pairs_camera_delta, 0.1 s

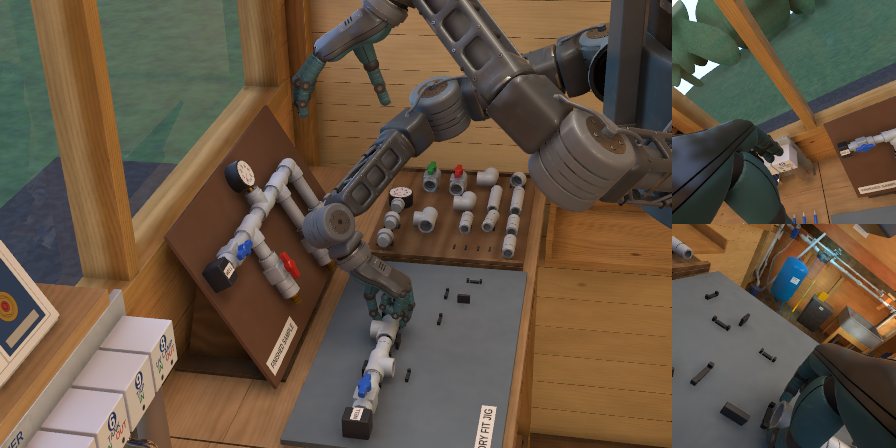R 101 176 1923, 5 88 47, 97 8 -24, 17, tips 15 24 124, 15 68 125, 6 44 63, -10 43 56. L 11 -176 1494, 5 88 47, 99 -9 6, 96, tips 15 12 123, 21 -106 124, 4 -106 125, -13 -107 122. Base. Camera 1107, -5 -88 -47

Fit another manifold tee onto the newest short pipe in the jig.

R: position x=+0 y=+2 z=-4 grip=-15 thumb thumb_x=+1 thumb_y=+14 thumb_z=-4 index index_x=+2 index_y=-14 index_z=-4 middle middle_x=+0 middle_y=+0 middle_z=+0 ring ring_x=+0 ring_y=+0 ring_z=+0 | L: position x=+0 y=+0 z=+0 | base forward=+0 left=+0 turn_left=+0.0
